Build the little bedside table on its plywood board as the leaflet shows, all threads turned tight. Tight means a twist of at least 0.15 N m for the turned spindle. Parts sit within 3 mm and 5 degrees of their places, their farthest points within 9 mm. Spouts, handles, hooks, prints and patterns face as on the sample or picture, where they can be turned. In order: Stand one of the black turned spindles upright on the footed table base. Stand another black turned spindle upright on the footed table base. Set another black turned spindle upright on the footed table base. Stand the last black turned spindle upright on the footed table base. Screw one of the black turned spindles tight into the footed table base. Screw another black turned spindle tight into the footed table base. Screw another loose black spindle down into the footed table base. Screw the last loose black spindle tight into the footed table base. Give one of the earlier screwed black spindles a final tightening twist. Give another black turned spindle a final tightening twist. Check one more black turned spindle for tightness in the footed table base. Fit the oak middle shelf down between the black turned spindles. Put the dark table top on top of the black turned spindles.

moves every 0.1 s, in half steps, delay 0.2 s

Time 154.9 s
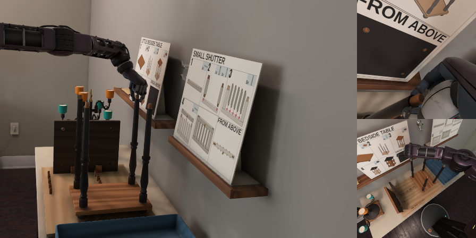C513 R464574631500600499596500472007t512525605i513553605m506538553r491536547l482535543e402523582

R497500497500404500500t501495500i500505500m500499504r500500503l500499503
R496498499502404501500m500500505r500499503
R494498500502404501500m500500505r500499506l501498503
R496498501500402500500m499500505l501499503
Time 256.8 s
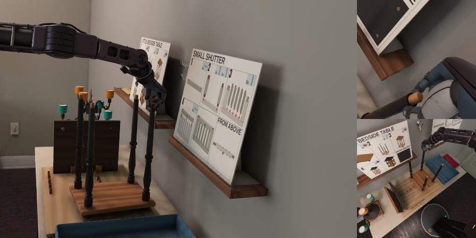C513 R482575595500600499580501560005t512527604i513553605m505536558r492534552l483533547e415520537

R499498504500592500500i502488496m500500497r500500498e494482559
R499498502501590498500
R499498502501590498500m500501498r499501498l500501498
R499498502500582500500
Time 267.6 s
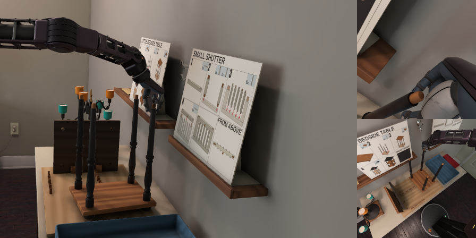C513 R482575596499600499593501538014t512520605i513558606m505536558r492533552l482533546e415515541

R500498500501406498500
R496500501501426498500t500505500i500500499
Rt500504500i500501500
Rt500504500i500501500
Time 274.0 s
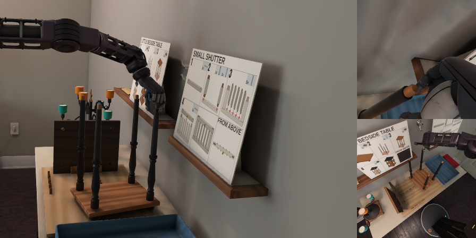C513 R483575596500600500592500461023t512516604i513565605m505537559r492534553l482533547e412516559

R496498501m500500502r500500502l500500501
Rl500500501
hold
Rr500499501l501500501
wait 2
R498490501
R498478501
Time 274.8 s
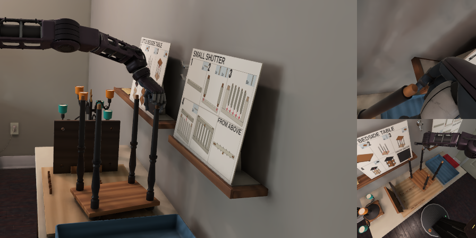C513 R483575595500600500592500461026t513513604i513566605m505536562r492534556l482533549e412516558

R498466501
R496460501
R496462501
R496464501
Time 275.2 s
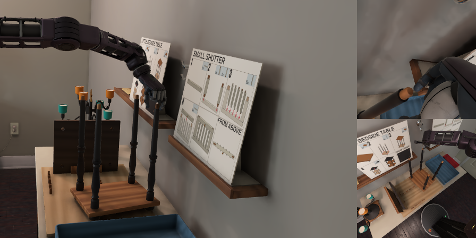C513 R483572595500600500592500461026t513513604i513566605m505536562r492533556l482533550e412514558

R496472501
R496480501
R498488501
hold
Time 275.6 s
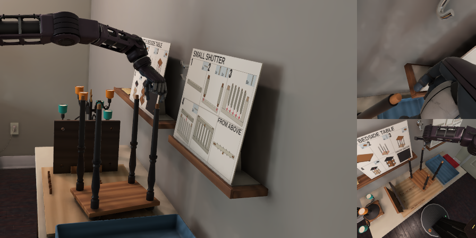C513 R483565595500600500592500461026t513513604i513566605m505536562r492533556l482533550e412511557

hold
hold
R481494495500490500500
R462490487500480500500
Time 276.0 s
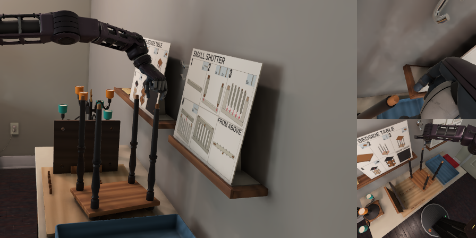C513 R483564595500600500592500461026t513513604i513566605m505536562r492533556l482533550e412510557

R442484476500468500500
R432482468500462500500
R426482467500460500500
R425482471499458502500e485466404
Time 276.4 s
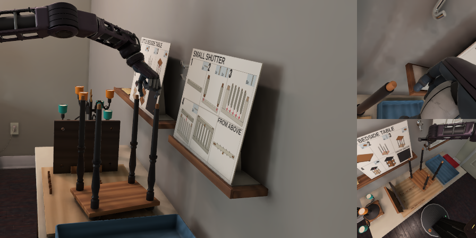C513 R476562592500600499597500475026t513513604i513566605m505536562r492533556l482533550e413505546

R425482473499458502500e482472410
R427482471499458502500e479478413
R430482470500458500500e476484416
R431484470499458502500
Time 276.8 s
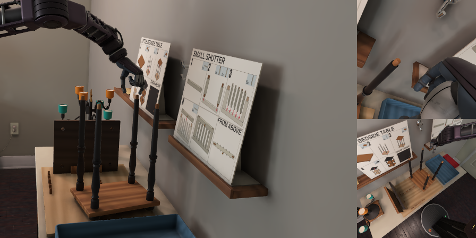C513 R462559586500600499600500503026t513513604i513566605m505536562r492533556l482533550e411498527

R437486474499458502500
R442486477499458502500
R448490479500458500500
R452492478500458500500
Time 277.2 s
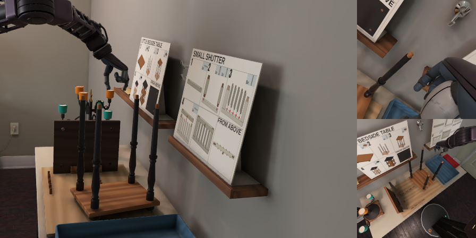C513 R449556580500600499595500531026t513513604i513566605m505536562r492533556l482533550e406496512

R458494480500458500500
R461494483499458502500
R464496486499458502500
R466498486499458502500e477508462
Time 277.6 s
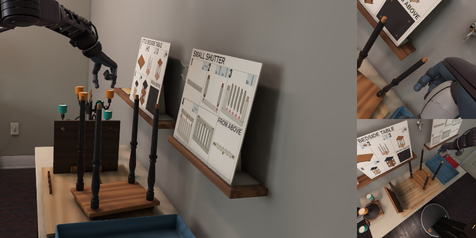C513 R441554576501600500582500557026t513513604i513566605m505536562r492533556l482533550e401498500

R470498488500458500500
R473500486500458500500
R477502487500458500500
R480502490500458500500
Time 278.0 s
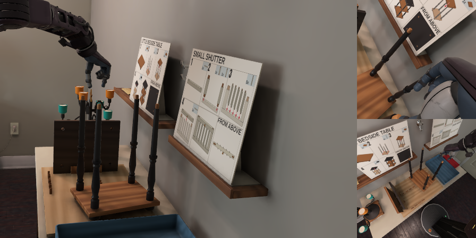C513 R435554573500600500563500577026t513513604i513566605m505536562r492533556l482533550e397500493

R484504491500458500500
R488506492500458500500t500501500
R491508495500458500500t500506500i500495500r500500499
R495508496500458500500t500502500i500498500
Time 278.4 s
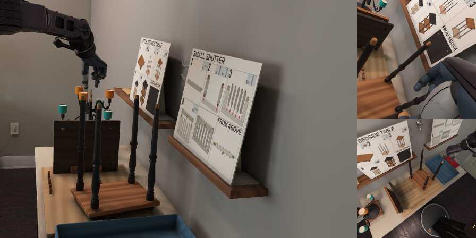C513 R431555570500600500539500592026t513513604i513566605m505536562r492533556l482533550e395503489

R499510498500458500500t500504500i500496500
R502512499500456500500t500499500i499500500
R508514500500458500500t500504500i500496500e517508519
R510514501498458499500t500499500i500501500
